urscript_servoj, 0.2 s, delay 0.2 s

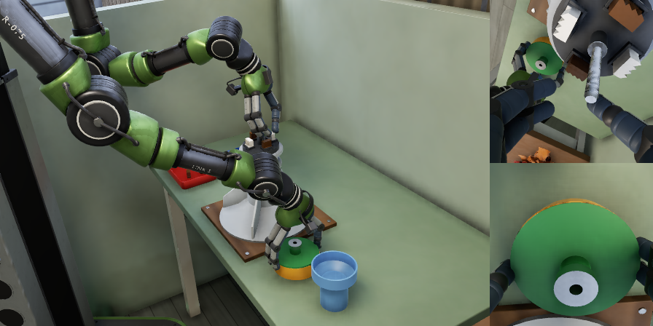R joints -19 21 41 21 -24 151, 570 -36 44, 0 0 -100, -85 -53 0, 100, tips 0 -57 145, 12 60 147, -12 60 147. L joints -12 -3 112 -23 -81 -103, 515 133 279, 22 -33 -92, 52 84 -17, 28, tips 0 23 145, 12 -22 147, -12 -22 147. Torso joints 758. Base. Camera 580 -921 759, -11 87 -47, 99 8 -8
servoj([-0.3317, 0.3645, 0.7122, 0.3606, -0.4110, 2.6343]) # right
rq_move(53) # right
set_thumb([0.000, -0.057, 0.145]) # right
set_index([0.012, 0.060, 0.147]) # right
set_middle([-0.012, 0.060, 0.147]) # right
servoj([-0.2126, -0.0534, 1.9486, -0.4037, -1.4178, -1.7915]) # left
rq_move(198) # left
set_thumb([0.000, 0.023, 0.145]) # left
set_index([0.012, -0.022, 0.147]) # left
set_middle([-0.012, -0.022, 0.147]) # left
set_torso([0.758])
set_base([0.000, 0.000, 0.0000])

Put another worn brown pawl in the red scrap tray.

servoj([-0.3318, 0.3632, 0.7157, 0.3586, -0.4131, 2.6364]) # right
rq_move(84) # right
set_thumb([0.000, -0.037, 0.146]) # right
set_index([0.012, 0.045, 0.148]) # right
set_middle([-0.012, 0.046, 0.148]) # right
servoj([-0.3189, 0.0195, 1.8486, -0.5253, -1.4007, -2.2785]) # left
rq_move(199) # left
set_base([0.000, 0.000, 0.0003])
